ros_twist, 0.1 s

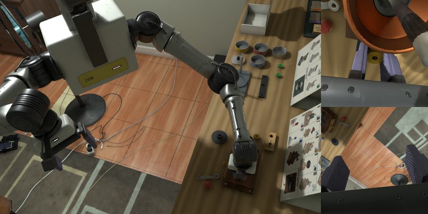R 522 -169 587, 18 19 -96, 4 -98 -18, 94. L 622 315 136, 0 0 -100, 68 74 0, 24. Camera 981 -41 1202, -60 17 -78, 42 90 -14

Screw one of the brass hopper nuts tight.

right_twist: {linear: {x: 0.000, y: 0.000, z: 0.000}, angular: {x: 0.00, y: 0.00, z: 0.00}}
right_gripper: {position: 0.094}
left_twist: {linear: {x: 0.000, y: 0.000, z: 0.000}, angular: {x: 0.01, y: 0.01, z: -2.14}}
left_gripper: {position: 0.000}
